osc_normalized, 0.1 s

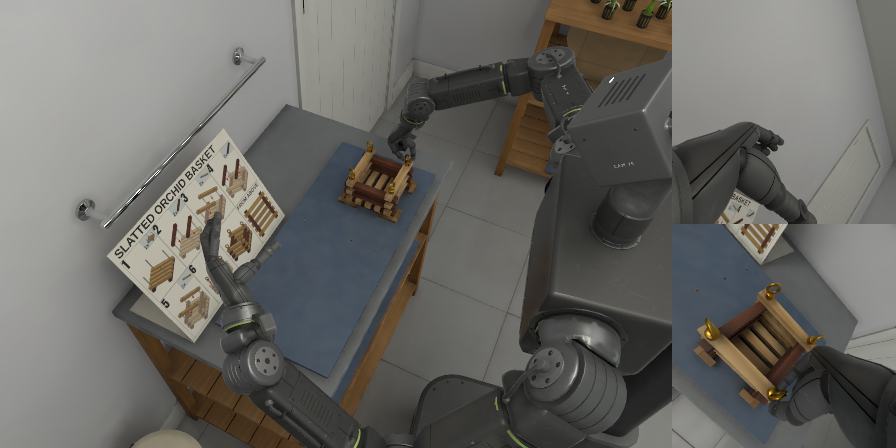R 416 -487 129, -43 1 -90, 89 -11 -43, 7, tips 12 26 105, 13 54 106, 5 37 63, -8 34 55, -18 33 50. L 567 115 510, -7 -99 15, -95 2 -30, 81, tips 13 10 103, 18 -89 104, 3 -89 105, -11 -90 102, -24 -88 86. Base. Camera 280 551 1195, 19 -57 -80, -95 -30 0

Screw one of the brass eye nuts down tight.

[0.000, -0.002, 0.000, 0.013, -0.013, -0.299, 0.89, 0.000, 0.000, 0.000, 0.000, 0.000, 0.000, 0.000, 0.000, 0.000, 0.000, 0.000, 0.000, 0.000, 0.000, 0.000, 0.000, 0.000, 0.000, 0.000, 0.000, 0.000, -1.00, 0.000, 0.000, 0.000, 0.000, 0.000, 0.000, 0.000, 0.000, 0.000, 0.000, 0.000, 0.000, 0.000, 0.000, 0.000, 0.000, 0.000, 0.000]
